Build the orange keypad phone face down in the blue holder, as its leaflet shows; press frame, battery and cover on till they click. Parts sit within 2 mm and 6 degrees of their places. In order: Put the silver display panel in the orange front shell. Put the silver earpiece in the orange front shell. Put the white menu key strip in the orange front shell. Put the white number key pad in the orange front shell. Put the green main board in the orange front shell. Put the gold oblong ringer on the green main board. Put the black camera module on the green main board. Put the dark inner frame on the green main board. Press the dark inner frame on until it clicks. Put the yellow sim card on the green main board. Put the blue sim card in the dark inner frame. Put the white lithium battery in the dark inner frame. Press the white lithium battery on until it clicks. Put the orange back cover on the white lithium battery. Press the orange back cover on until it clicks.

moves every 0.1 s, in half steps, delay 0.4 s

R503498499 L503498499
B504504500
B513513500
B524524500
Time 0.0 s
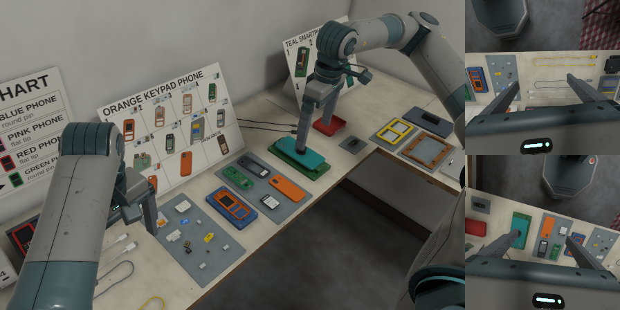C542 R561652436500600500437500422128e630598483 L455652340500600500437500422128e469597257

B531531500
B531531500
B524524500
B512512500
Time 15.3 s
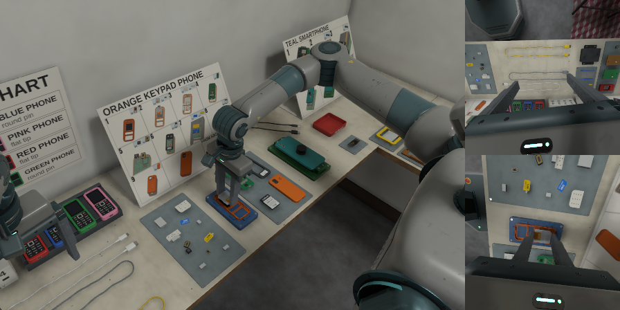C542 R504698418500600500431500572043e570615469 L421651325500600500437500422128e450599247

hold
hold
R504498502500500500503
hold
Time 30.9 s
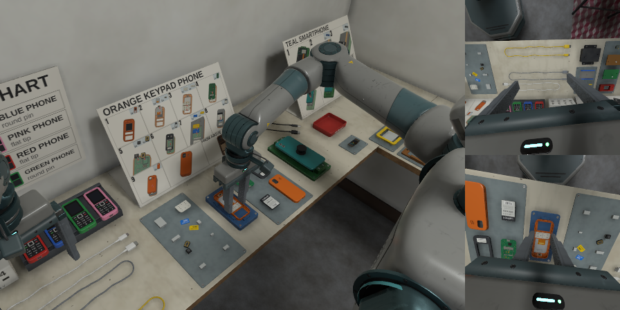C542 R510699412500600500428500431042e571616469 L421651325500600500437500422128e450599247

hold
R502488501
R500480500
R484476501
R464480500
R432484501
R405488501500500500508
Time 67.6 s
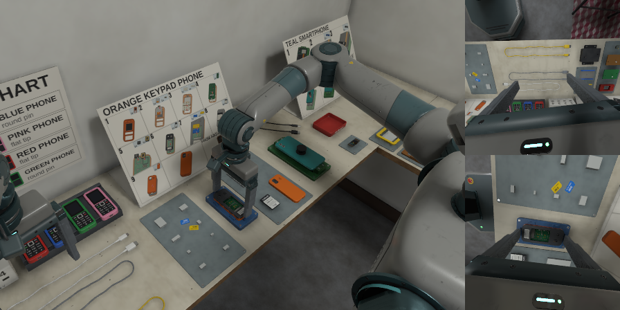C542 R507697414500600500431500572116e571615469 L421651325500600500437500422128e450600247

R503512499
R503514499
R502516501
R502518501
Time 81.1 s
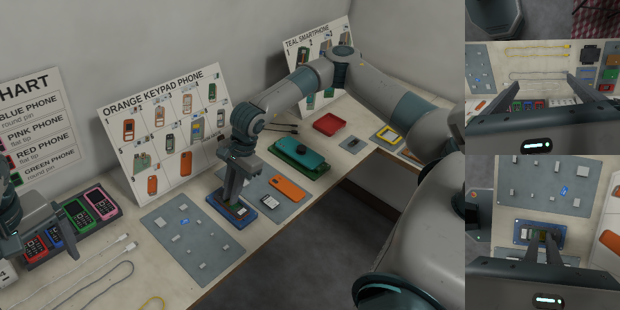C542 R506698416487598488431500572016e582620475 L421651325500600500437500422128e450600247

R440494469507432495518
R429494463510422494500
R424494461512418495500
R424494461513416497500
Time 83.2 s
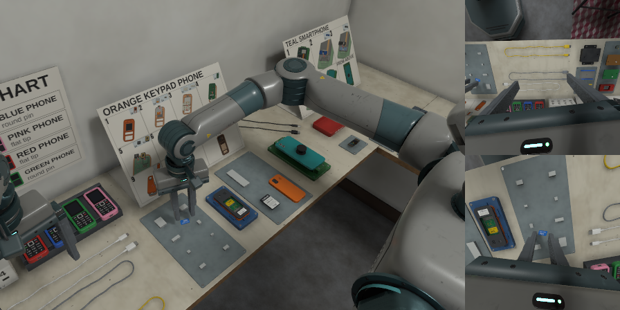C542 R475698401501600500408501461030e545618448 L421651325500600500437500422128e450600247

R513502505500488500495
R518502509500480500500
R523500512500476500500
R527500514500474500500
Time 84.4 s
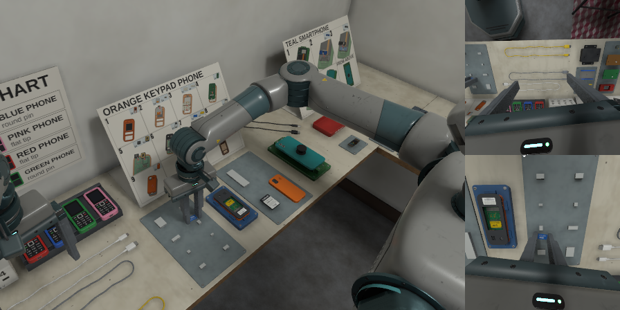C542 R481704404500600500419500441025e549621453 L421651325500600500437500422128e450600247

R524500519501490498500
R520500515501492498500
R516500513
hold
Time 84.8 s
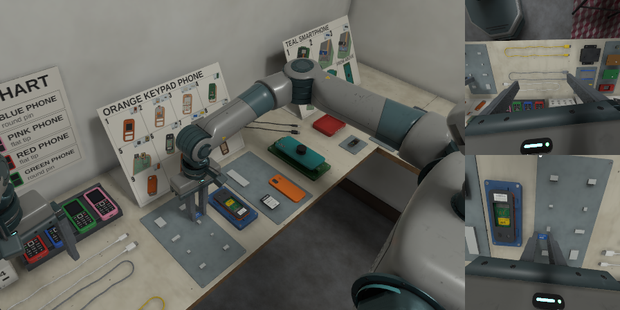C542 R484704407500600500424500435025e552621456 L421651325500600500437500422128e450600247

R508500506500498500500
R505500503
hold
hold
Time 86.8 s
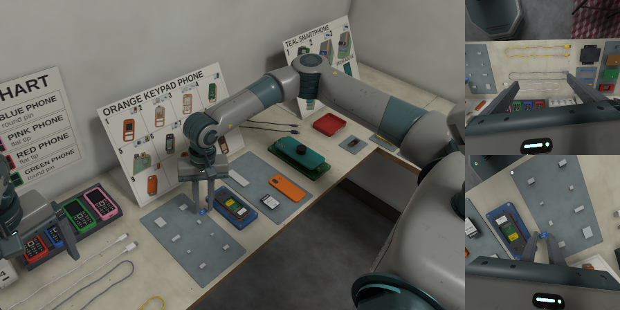C542 R488700410501600493401500490025e558620460 L421651325500600500437500422128e450600247

R502498501493576505500
R502498501493566505500
R499498502495552504500
R502498501496532503500
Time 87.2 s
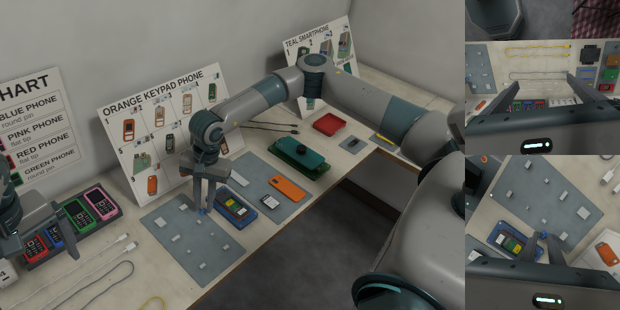C542 R488700410496599489406500534025e561621463 L421651326500600500437500422128e450600247

hold
R503498499
hold
hold
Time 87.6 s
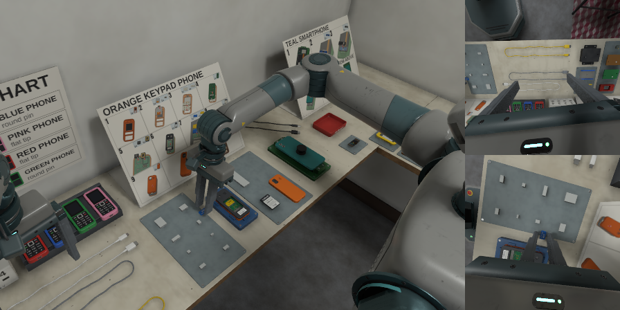C542 R487700410489599488426500567025e565622465 L421651326500600500437500422128e450600247

R502504501500500500496
R499512502
R500518500
R498518499
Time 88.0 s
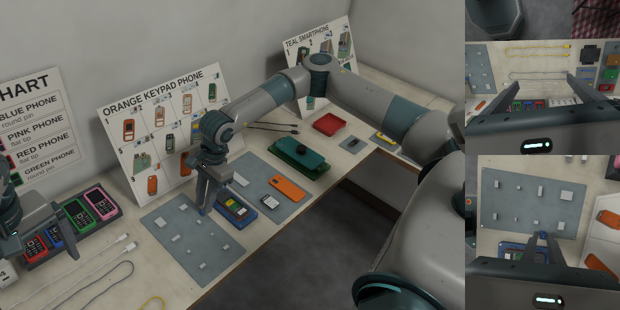C542 R487700410487598488431500572025e565622466 L421651325500600500437500422128e450600247

R501514498
R501508498
hold
hold
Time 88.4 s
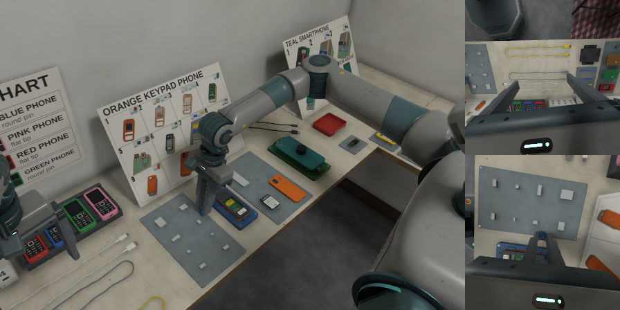C542 R487703410488598488431500572021e565623466 L421651325500600500437500422128e450600247

R502500501
hold
hold
R502500501500498500492
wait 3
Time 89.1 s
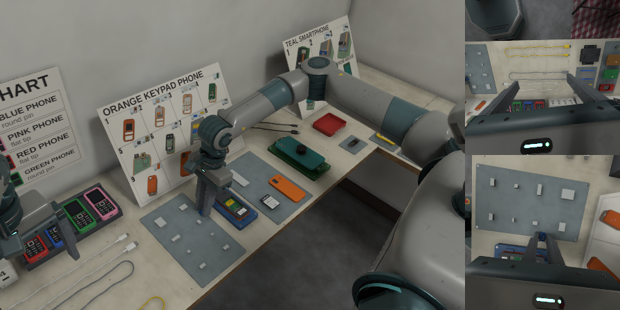C542 R487704410488598488431500572021e565624465 L421651325500600500437500422128e450600247

R503496499
R503492499
R503482499
R502472501
R511464501e506474505
R526458502
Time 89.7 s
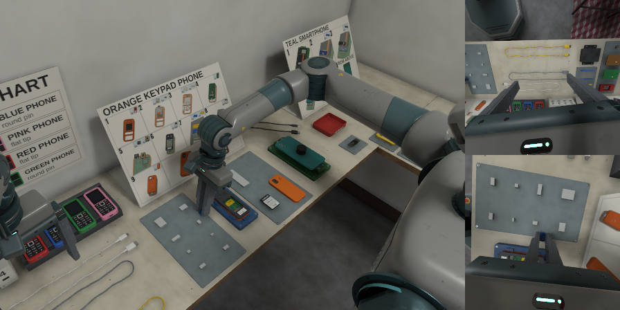C542 R487704410488599488430500572014e565624465 L421651325500600500437500422128e450600247

R549460505
R574466509
R591476511
R597486512
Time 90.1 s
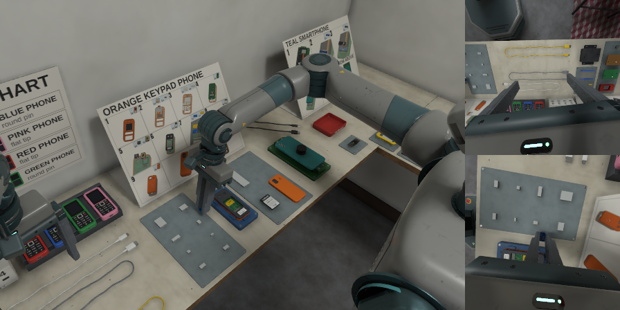C542 R487700410488598488430500572014e565622465 L421651325500600500437500422128e450600247

R588496512
R570506509
R546510506
hold
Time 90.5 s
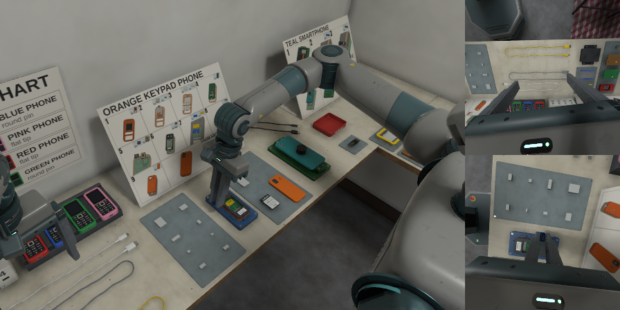C542 R498695411487598488430500572014e572618470 L421651326500600500437500422128e450600247

R511502501500500500500
hold
hold
hold
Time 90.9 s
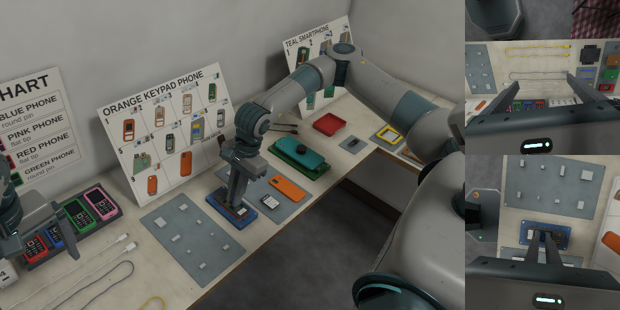C542 R509696412487598488430500572014e582618475 L421651325500600500437500422128e450600247

R503504499
R501510498
R502514496
R499514497
R501512498
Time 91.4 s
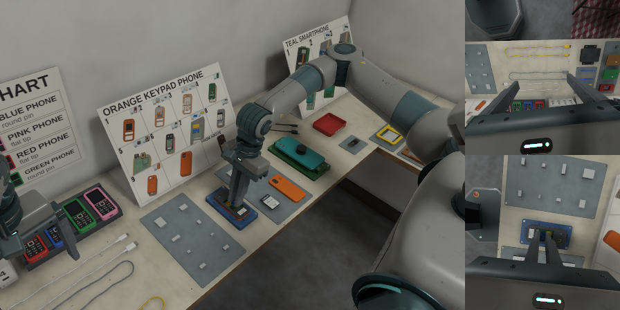C542 R510696412487598488430500572014e582618475 L421651325500600500437500422128e450600247

R501508498
hold
hold
hold
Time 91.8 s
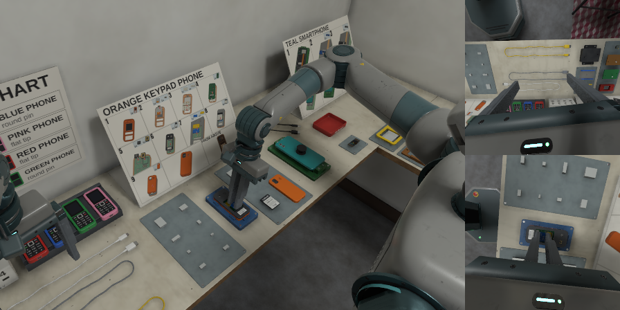C542 R509698412487598488430500572014e582620475 L421651325500600500437500422128e450600247

R502498501500500500503
hold
hold
hold
hold
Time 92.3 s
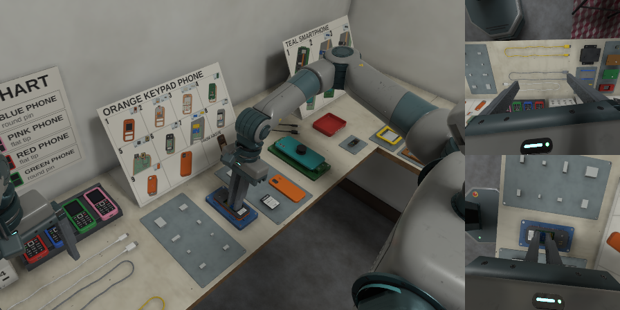C542 R509699412487598488430500572014e582621475 L421651325500600500437500422128e450600247

hold
R502488501
R506478501
R520474506504500497500
R542480510505500494500
R572486517509500491500e529476510
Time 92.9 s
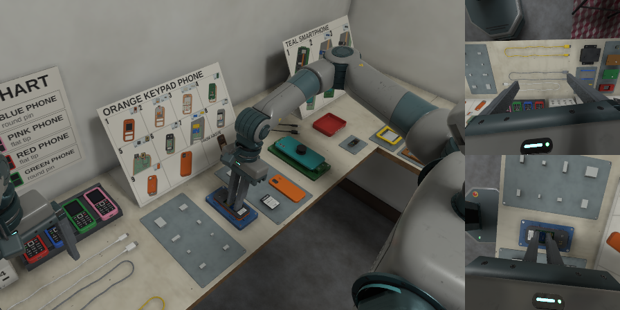C542 R509699412488598488430500572017e582620475 L421651325500600500437500422128e450600247

R597490525511502488540e544474516
R612494528511502488540e557478520
R611496530512502486531
R592504522511500488500
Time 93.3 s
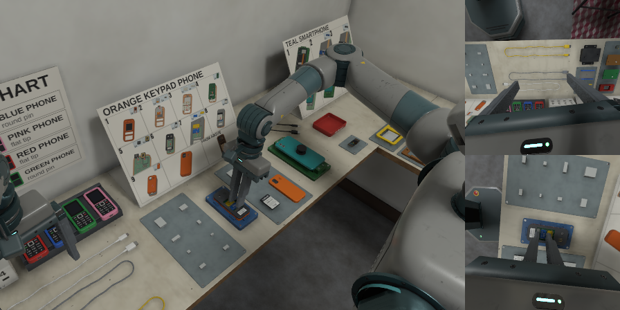C542 R511696413489599489430500572017e583618475 L421651325500600500437500422128e450600247

R568508517510500489500
R540508509
hold
hold
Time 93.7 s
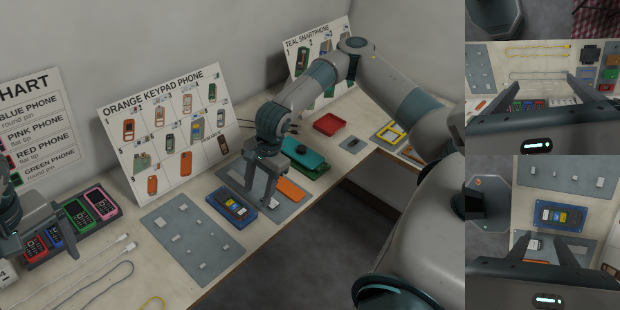C542 R527695417495600495431500572060e591614478 L421651326500600500437500422128e450600247

R504500500501500498500
hold
hold
R503508499
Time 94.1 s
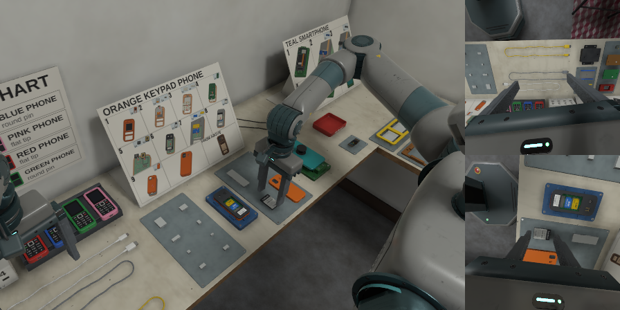C542 R536696419499600500431500572060e595614479 L421651325500600500437500422128e450600247

R503518499
R503528499
R502530501
R502522501
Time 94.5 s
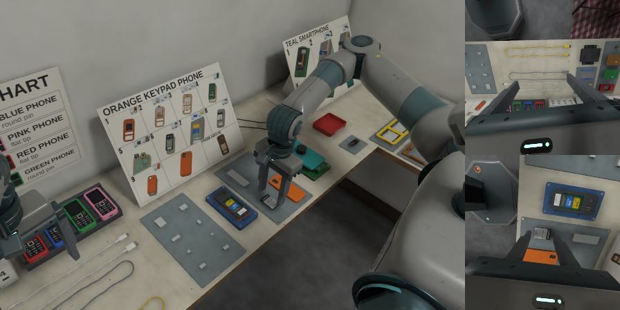C542 R536696419500600500431500572060e594614479 L421651326500600500437500422128e450600247

R502514501
R503506499
hold
hold
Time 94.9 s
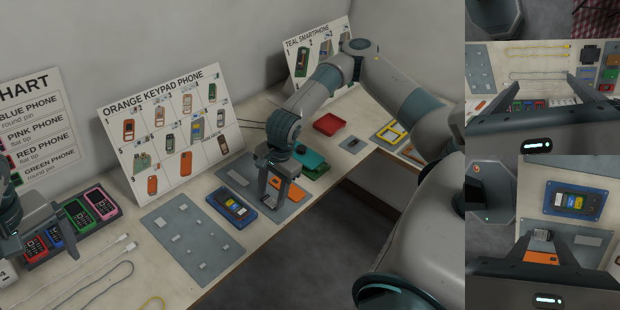C542 R536700419500600500431500572060e594617479 L421651326500600500437500422128e450600247

hold
R502498501500500500486
hold
hold
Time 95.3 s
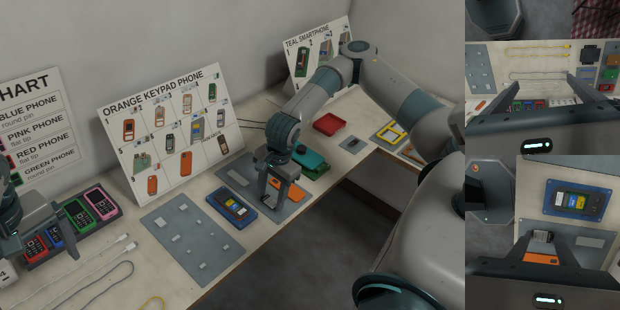C542 R536702419500600500431500572060e594618479 L421651326500600500437500422128e450600247

R503498499500500500495
hold
R503490499
R500482500
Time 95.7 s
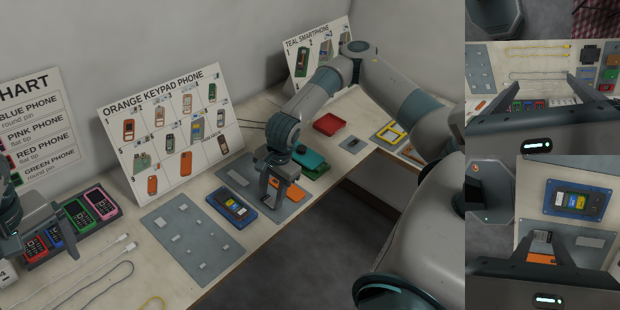C542 R536702419500600500431500572049e594618479 L421651326500600500437500422128e450600247

R484470496
R462464492
R430466484e439474480
R403472479
R391484476
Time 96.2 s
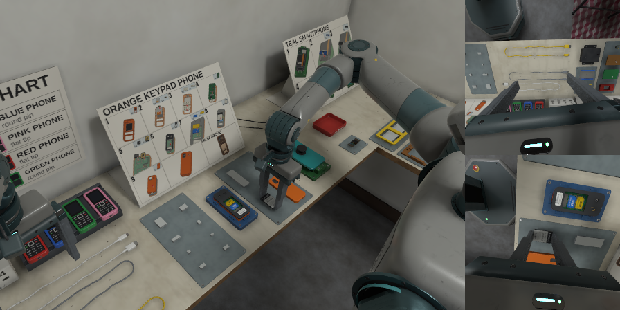C542 R536700419500600500431500572049e594617479 L421651326500600500437500422128e450600247

R393492476
R413502480501498503500
R438506486
R464506491
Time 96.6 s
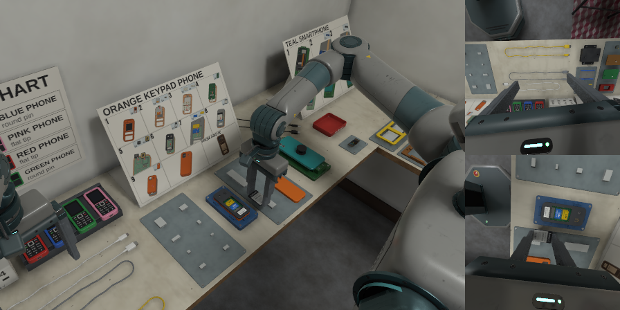C542 R524695417501600500431500572049e585614476 L421651326500600500437500422128e450600247

hold
hold
hold
hold
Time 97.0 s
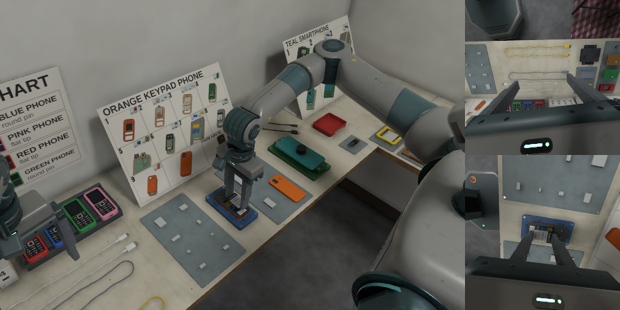C542 R510696413501600500430500572049e573614470 L421652325500600500437500422128e450600247

R502502501
R502506501
R502508501
R503508499
R503506499
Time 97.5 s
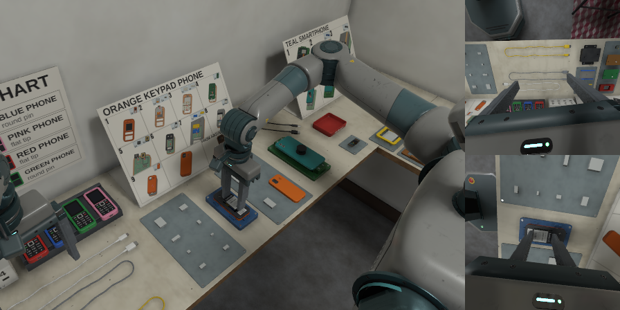C542 R509696413500600500430500571049e571614469 L421651326500600500437500422128e450600247

R503504499
hold
hold
hold
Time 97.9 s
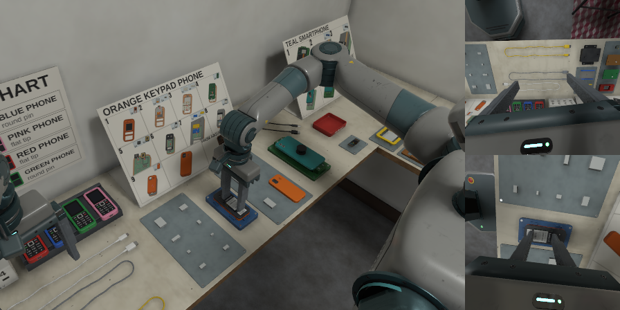C542 R508698413500600500430500571049e571615469 L421651325500600500437500422128e450600247

R502500501500500500510
R502498501500500500503
hold
R504498500
hold
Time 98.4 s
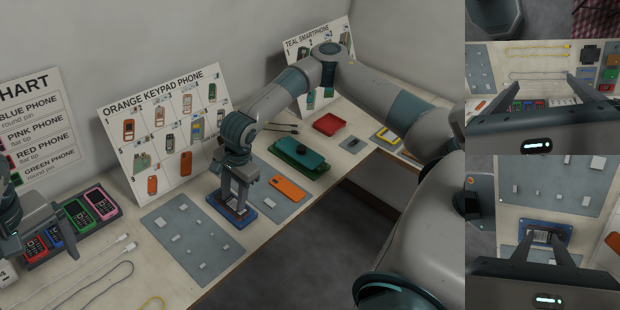C542 R508698413500600500430500571049e571616469 L421651325500600500437500422128e450600247

hold
hold
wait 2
R502496501
R502494501
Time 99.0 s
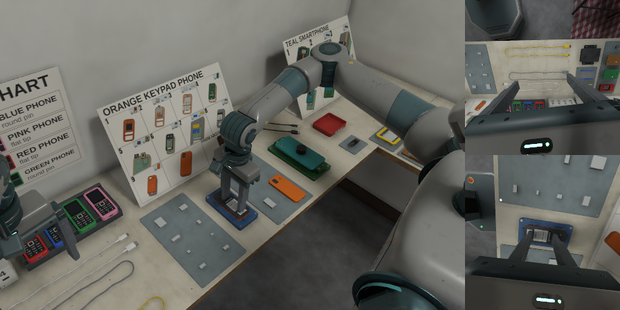C542 R509698413500600500430500571052e571616469 L421651325500600500437500422128e450600247

R502490501
R503490499500500500468
R503490499
R503492499
R503498499
R502504501
R502508501
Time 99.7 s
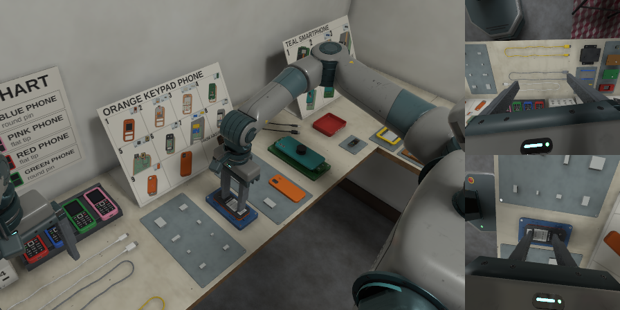C542 R509697413500600500430500572043e571615469 L421651325500600500437500422128e450600247

R502510501
R503512499
R503514499
R503514499
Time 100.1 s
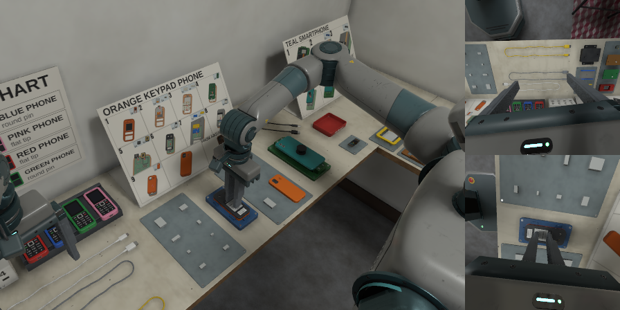C542 R509697413500600500430500571020e571615469 L421651325500600500437500422128e450600247

R503516499
R503518499
R503518499
hold
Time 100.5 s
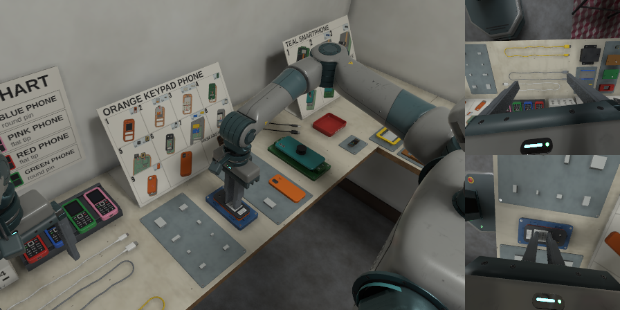C542 R508698413500600500430500572020e571616469 L421651325500600500437500422128e450600247

hold
R503512499
R503506499
R503496499
R506486501e505484503
R519480507e516482508
R538478517
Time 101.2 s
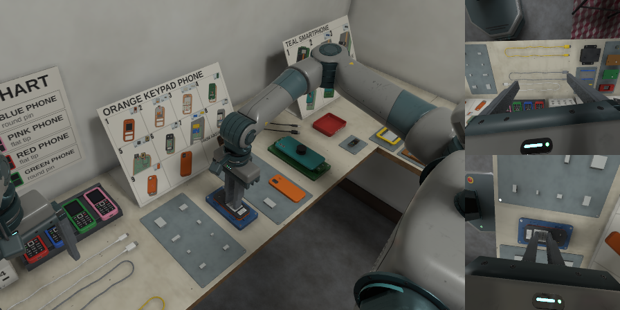C542 R509699413500600501430500572020e571616469 L421651325500600500437500422128e450600247

R565482531
R589490546500502500540
R603492553498502499540
R610494557498500499540
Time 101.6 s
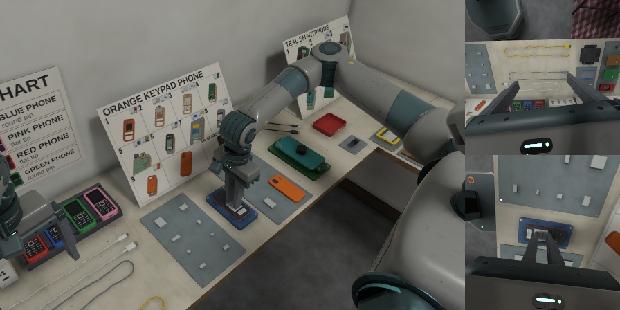C542 R509698413500600500430500571020e571615469 L421652325500600500437500422128e450600247

R613494556500500500540e621496540
R611496555500500500540e621496531
R608498553501500498537e620498528
R601504549e615502521
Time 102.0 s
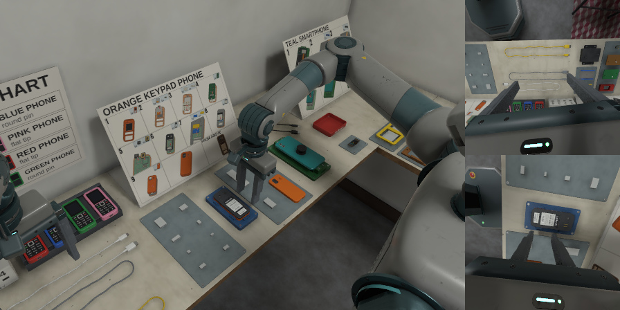C542 R521695420500600500431500572060e584614475 L421651326500600500437500422128e450600247

R583506540e592506514
R561510529
R536506516
hold
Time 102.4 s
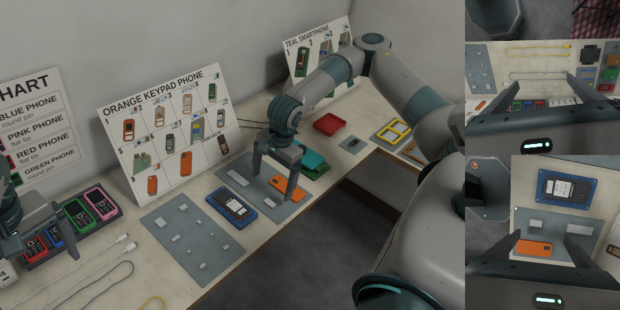C542 R539695429499600500430499572127e604613481 L421652325500600500437500422128e450601247

hold
hold
hold
R503512499500502500500
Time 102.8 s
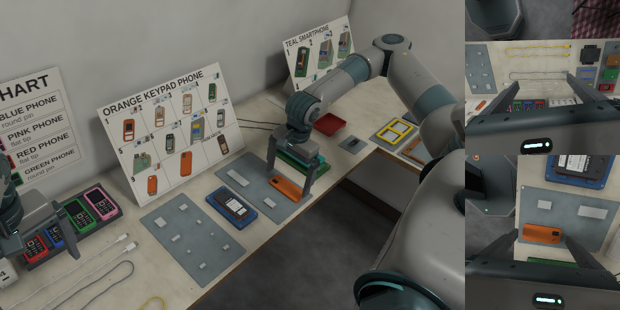C542 R550696434500600500430500572127e617614483 L421651326500600500437500422128e450599247

R503524499
R503536499
R500538500
R500528500
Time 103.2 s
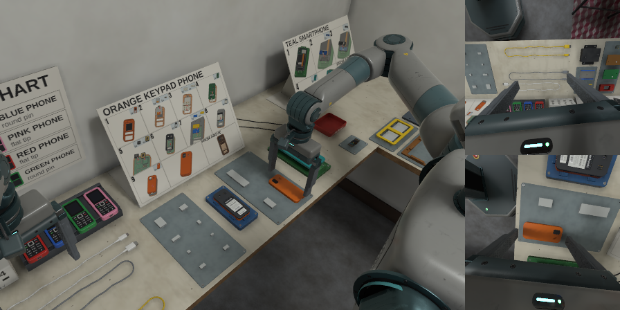C542 R550696435500600500430500572127e618614483 L421651326500600500437500422128e450599247

R501518498
hold
R503502499
hold
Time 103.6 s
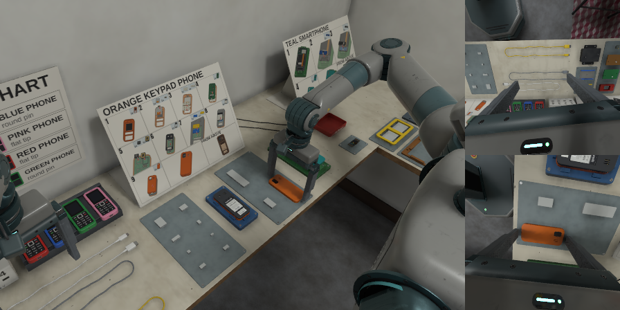C542 R550702435501600500431500572127e618617483 L421651326500600500437500422128e450599247

hold
R503498499500500500485
hold
hold
hold
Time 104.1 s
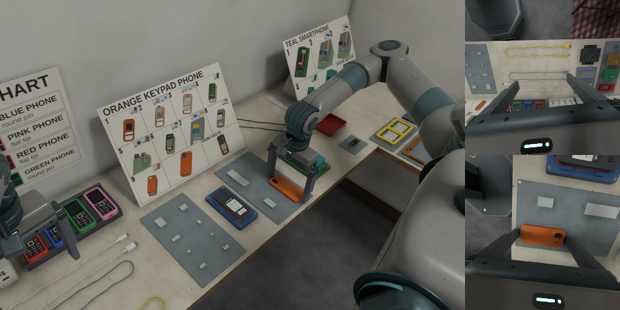C542 R550703435500600500431500572127e617618483 L421651326500600500437500422128e450599247

R502496501499500502493
R502492501499500502504
R502486501
R501480498
R492472494
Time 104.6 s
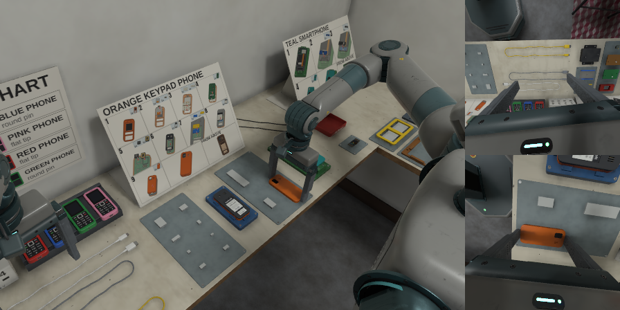C542 R550703435500600500431500572117e617618483 L421651326500600500437500422128e450599247

R475464487
R452464475
R424470463e402478486
R405480453
